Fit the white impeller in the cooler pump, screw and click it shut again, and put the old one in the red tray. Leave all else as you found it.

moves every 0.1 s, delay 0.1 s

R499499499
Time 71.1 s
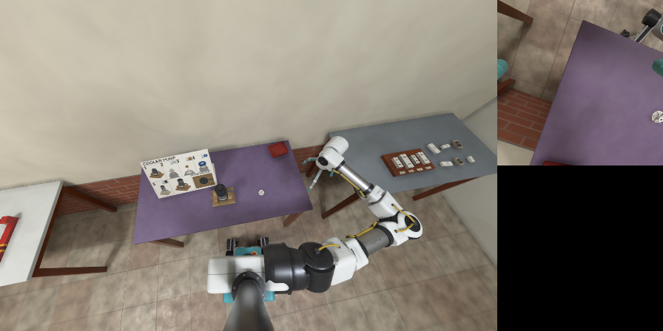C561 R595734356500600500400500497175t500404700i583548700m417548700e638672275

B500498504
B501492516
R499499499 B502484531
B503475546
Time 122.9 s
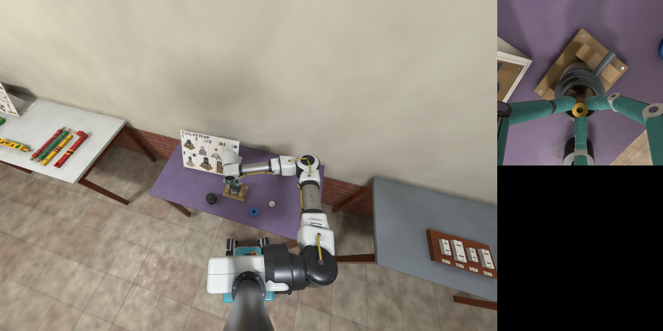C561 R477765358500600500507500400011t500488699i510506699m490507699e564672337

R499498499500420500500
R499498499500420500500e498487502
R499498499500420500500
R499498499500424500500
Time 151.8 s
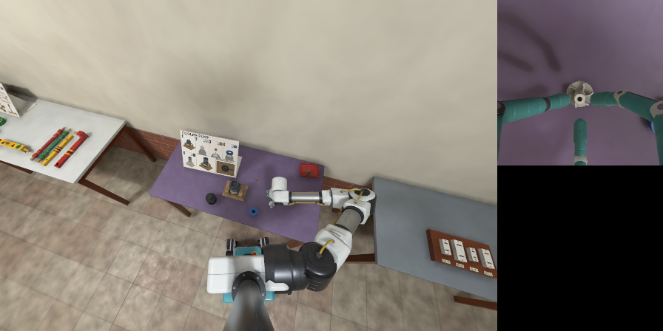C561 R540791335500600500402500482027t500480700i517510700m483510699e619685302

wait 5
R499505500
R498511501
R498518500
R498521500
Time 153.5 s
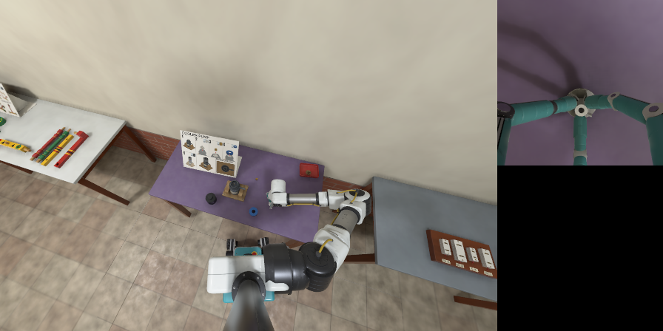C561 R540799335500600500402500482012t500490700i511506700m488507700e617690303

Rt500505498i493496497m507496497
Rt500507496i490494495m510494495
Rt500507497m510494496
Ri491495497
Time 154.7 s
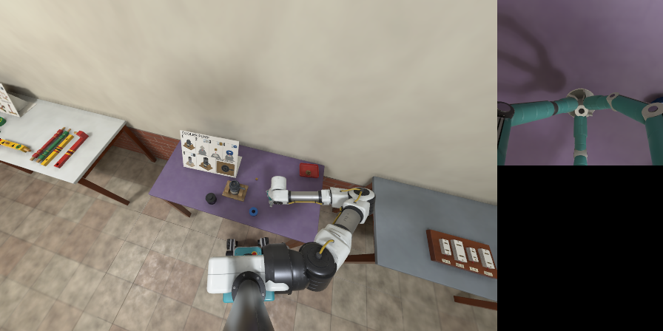C561 R538785336499600500401499483010t500490699i510505699m489507700e618683304

R461437513
R452443516
R444450519500501499500
R438458521e453486543
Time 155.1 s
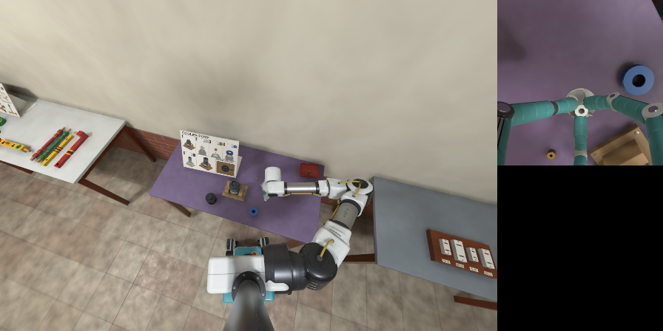C561 R525767341499600500401499484010t500491699i510505699m489507700e611678314

R434464523
R431471524500501500500
R429477524
R430483524500501500500
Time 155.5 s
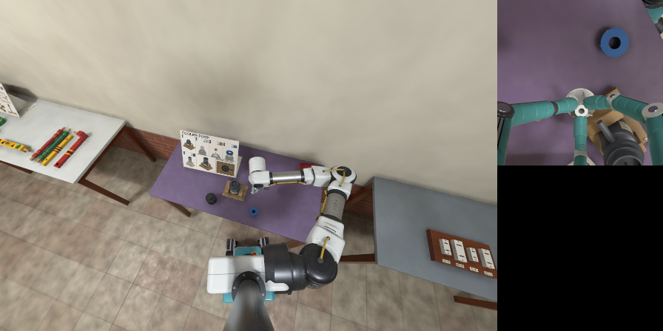C561 R505758348500600500401500485010t500491699i510505699m489507700e593675326

R433489522500501500500
R439494520
R446498518500501501500
R456503515t500505499i490497497
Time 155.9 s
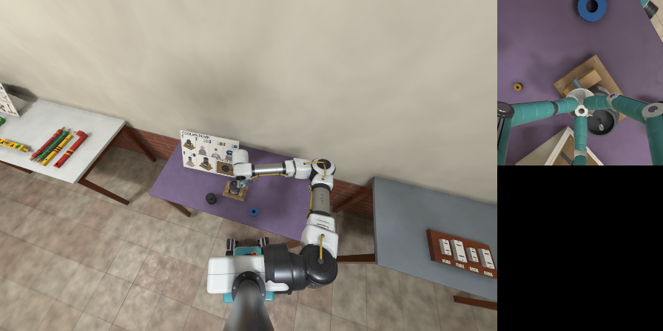C561 R487755355500600499401500486010t500491699i510505699m489507700e575675334

R465506512501501501500e468502507
R476509507
R486509504501501500500
R493507501
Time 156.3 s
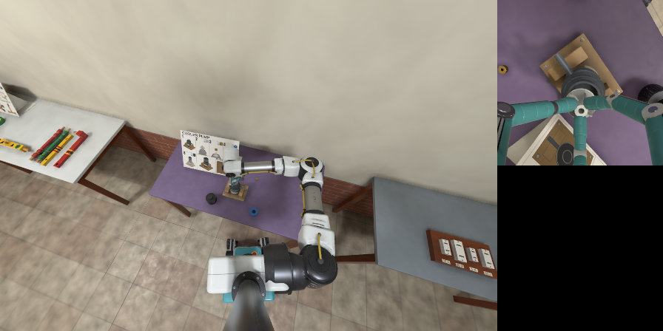C561 R478758358500600500401500487010t500490699i509506699m489506700e567676335

hold
hold
hold
hold
hold
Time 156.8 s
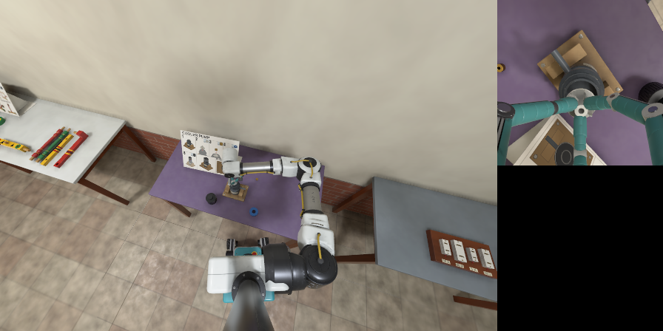C561 R478759359500600500401500487010t500490699i509506699m489506700e566677335

hold
R499500498
R499501498
R499503498
R499505499
R499506499
R499507499
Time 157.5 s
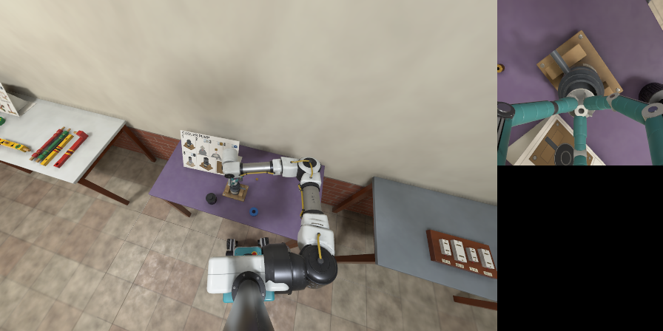C561 R478760358500600500401500487010t500490699i509506699m489506700e566678335

R499507499
R499507499
R499507499
R499507499
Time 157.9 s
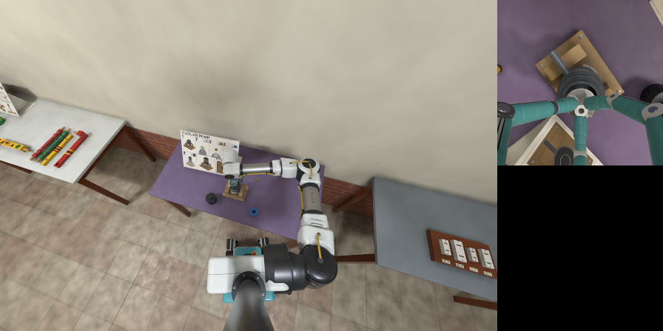C561 R478763358500600500401500487010t500490699i509506699m489506700e566679335

R499507499
R499507499
R499507499
R499507499
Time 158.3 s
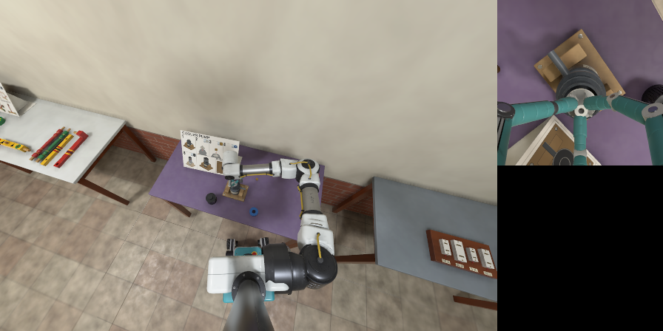C561 R478765358500600500401500487010t500490699i509506699m489506700e565680335

R499507499
R499506499
R499506499
R499506499
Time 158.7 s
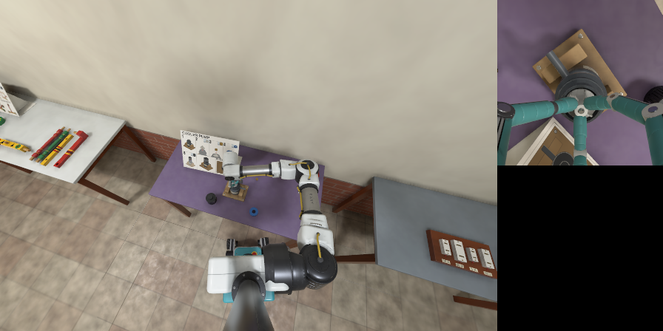C561 R478767358500600500401500487010t500490699i509506699m489506700e565682334

hold
hold
hold
R499501499500499500500t500503499i495498498m505497498
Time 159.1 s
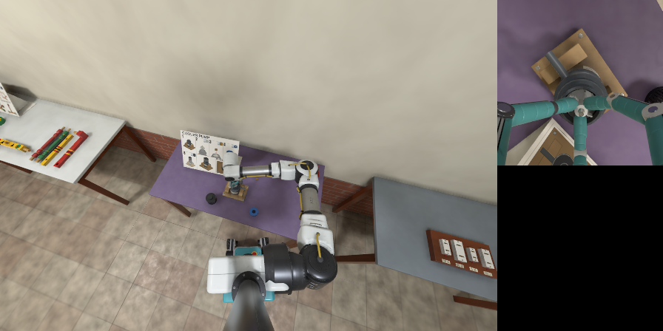C561 R478769359500600500401500487010t500490699i509506699m489506699e565682335

Rt500499500i500500501m501500500
Ri501501500m499501500
R500500499500500500500t500499500i501501500m499501500
R500494499500499500500t500498500i502502500m498501500
R501487499500496500500t500500499i500501500m499500500
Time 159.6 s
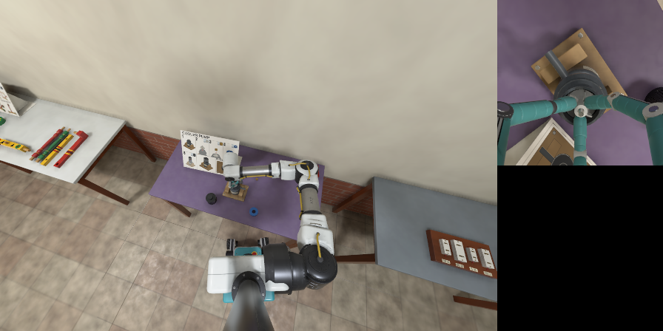C561 R478769359500600500401500486013t500488699i511506699m488507699e565682334

R505476502500490500500t500494500i505503500m495503500
R512470507500485500500t500491500i507504500m494504500
R528474517500480500500m495503500
R544484526500477499500m498501500
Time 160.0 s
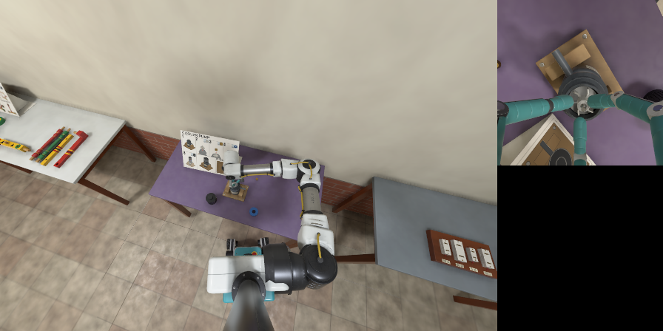C561 R480762360499600500403499476027t500481699i517510700m482510700e569678335

R556498534500474499500i501500500e538487493
R561511537500472500500e540491490
R561524537500470500500e535499489
R557535534500469500500
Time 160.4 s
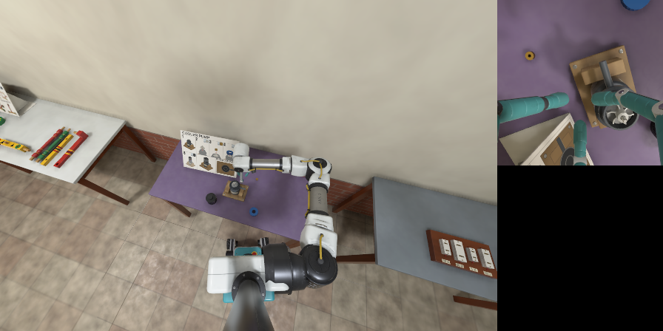C561 R496762370500600500413500451030t500479699i518511700m481511700e580674332

R549544529500469500500
R541551524501469500500
R530552517501469500500
R521551512501470499500
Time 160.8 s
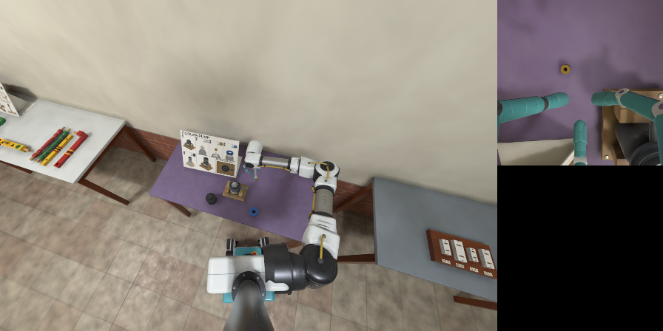C561 R510775379499600499433499426030t500479699i519511700m481511700e584679329

R513544507501472499500
R507537504501474500500
R503528501501477500500
R501520500501481500500
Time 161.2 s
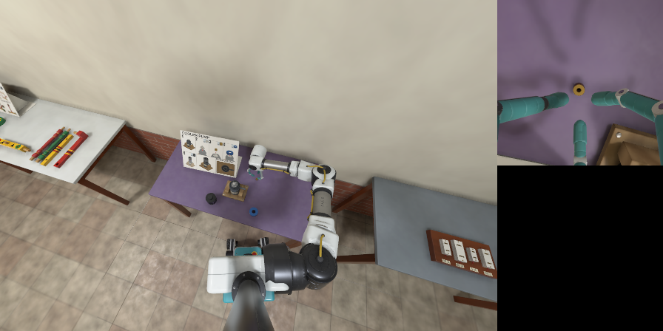C561 R515789381500600499457499410030t500479699i519511700m481511700e583684328

R499512499501487500500e496502501
hold
hold
hold
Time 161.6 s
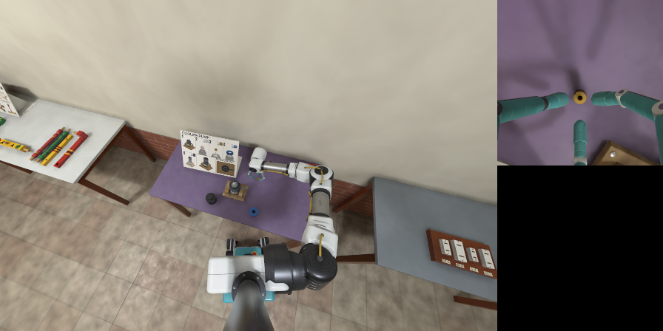C561 R515793382500600500470500404030t500479699i519511700m481511700e582685329

hold
R500504499
R500510499
R500517499
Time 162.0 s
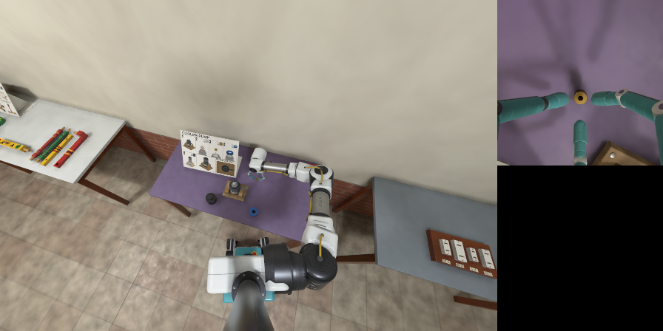C561 R515794382500600500471500404030t500479699i519511700m481511700e581685329

R499521499
R499519499500499500500
R499515499t500502500i497498500m503499500
R499509499t500504500i495497500m505497500
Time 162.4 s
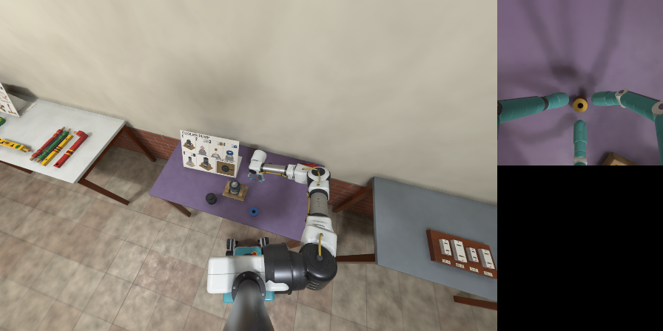C561 R515800382500600500471500404029t500479699i518510700m482511700e580689328

Rt500504500
R499501499500501500500t500504500i495497500m504497500
Rt500504500i495497500m504497500
Rt500504500i495497500m505497500
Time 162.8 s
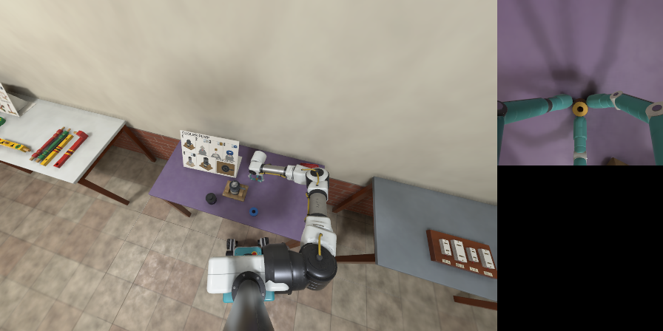C561 R515802382500600500471499404017t500484699i512507700m487507700e579690328

Rt500504500i499500500m505498500
Rt500502499i495498498m504498498
Rt500506498i490494496m509495496
hold
Rt500506498
